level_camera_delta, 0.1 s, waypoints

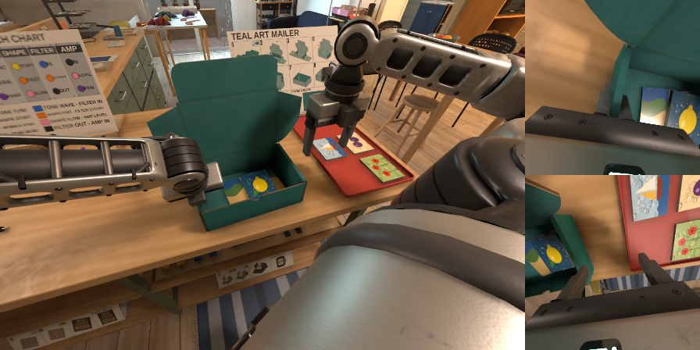R 150 283 371, -1 100 0, 94 1 33, 89. L -155 374 303, -18 87 45, 93 1 35, 9. Base. Head -42 46. Camera 398, 0 72 70, 100 0 0

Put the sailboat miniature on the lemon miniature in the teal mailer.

R551524563500498500500 L500501500500500500491 B500500500 E501500
